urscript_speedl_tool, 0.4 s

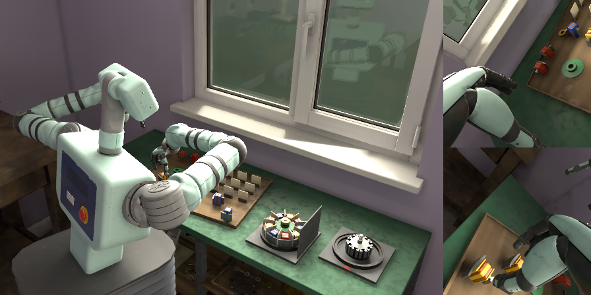R -217 894 1426, 1 100 0, -73 0 68, 28, tips 13 11 105, 13 65 105, 5 37 62. L -345 813 1602, 0 100 0, -79 -1 -62, 81, tips 13 10 103, 18 -89 104, 3 -90 105. Base. Camera 1782, 1 49 87, 100 -1 0

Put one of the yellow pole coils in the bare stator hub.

speedl(in_tool([0.000, 0.001, 0.018, 0.00, 0.00, 0.00]), a=5) # right
rq_move(196) # right
set_thumb([0.000, 0.003, -0.002]) # right
set_index([0.000, -0.012, -0.002]) # right
set_middle([0.000, 0.000, 0.000]) # right
speedl(in_tool([0.000, 0.000, 0.000, 0.00, 0.00, 0.00]), a=5) # left
rq_move(0) # left
set_thumb([0.000, 0.000, 0.000]) # left
set_index([0.000, 0.000, 0.000]) # left
set_middle([0.000, 0.000, 0.000]) # left
set_base([0.000, 0.000, 0.000])
